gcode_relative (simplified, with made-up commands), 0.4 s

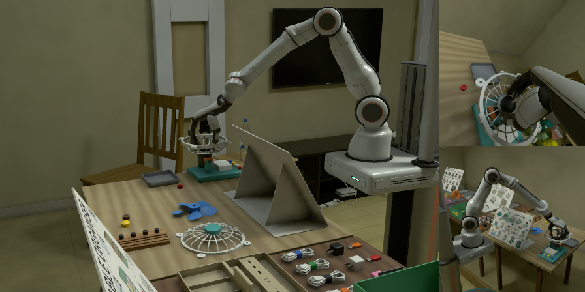R 589 -380 144, 1 -2 -100, 70 -71 2, 52, tips 21 30 177, 34 103 178, 9 103 178, -14 57 94, -31 55 84. Base. Camera 1097 1403 631, -29 -92 -26, -95 31 -1

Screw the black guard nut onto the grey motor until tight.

G91 G1 X1.4 Y0.3 Z-3.2 A0.0 B0.0 C0.0 S46.3
M100 (thumb) -0.2 -1.5 -0.4
M100 (index) 0.0 -0.9 0.0
M100 (middle) 0.0 -0.2 0.0
M100 (ring) 0.4 0.4 0.6
M100 (little) 0.0 0.1 0.9
